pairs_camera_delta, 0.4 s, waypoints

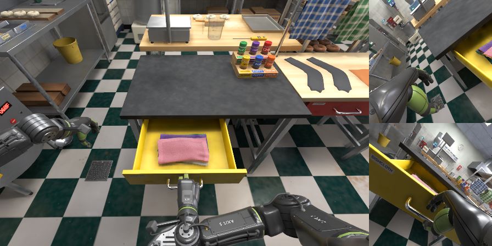R -2 257 622, 2 28 96, 1 -96 28, 28, tips 15 25 125, 24 68 125, 6 69 126, -10 40 66, -22 39 59. L -376 59 636, -1 64 77, 0 77 -64, 51, tips 15 -14 124, 23 -80 125, 6 -80 125, -10 -40 66, -22 -39 60. Base. Head 0 50. Camera 1410, 0 -64 -77

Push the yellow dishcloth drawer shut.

R: position x=-1 y=+5 z=+12 rotation rx=+1.1 ry=+0.0 rz=-0.3 grip=+1 thumb thumb_x=+0 thumb_y=+0 thumb_z=+0 index index_x=+0 index_y=+0 index_z=+1 middle middle_x=+0 middle_y=+0 middle_z=+0 ring ring_x=+0 ring_y=+0 ring_z=+0 little little_x=+0 little_y=+0 little_z=+0 | L: position x=+0 y=+0 z=+0 grip=-1 thumb thumb_x=+0 thumb_y=+0 thumb_z=+0 index index_x=+0 index_y=+1 index_z=+0 middle middle_x=+0 middle_y=+1 middle_z=+0 ring ring_x=+0 ring_y=+1 ring_z=-1 little little_x=+1 little_y=-1 little_z=-1 | base forward=+0 left=+0 turn_left=+0.0
